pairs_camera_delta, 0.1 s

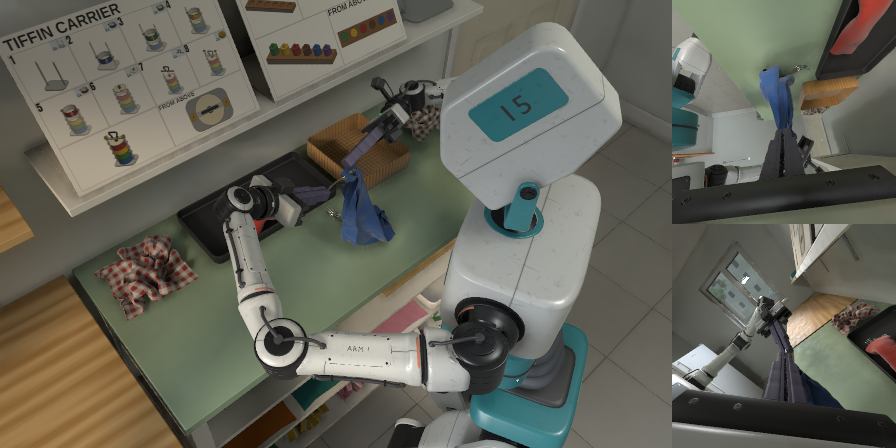R 29 -143 1342, -62 67 -41, -42 16 89, 2. L -31 -67 1309, 63 -13 76, -68 -56 47, 3. Base. Camera 1942, 0 -67 -74

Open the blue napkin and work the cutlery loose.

R: position x=+7 y=-3 z=+4 rotation rx=+0.4 ry=+0.1 rz=-0.4 grip=-2 | L: position x=-4 y=+1 z=-3 rotation rx=+0.3 ry=+0.1 rz=-0.5 grip=-3 | base forward=+0 left=+0 turn_left=+0.0
